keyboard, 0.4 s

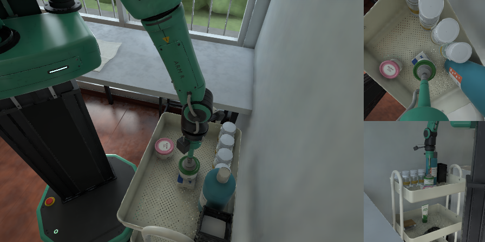R 53 606 343, 0 100 0, 67 0 -74, 40. Camera 1388, 4 75 66, 100 -5 0

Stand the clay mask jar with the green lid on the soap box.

> a7 r26 w8
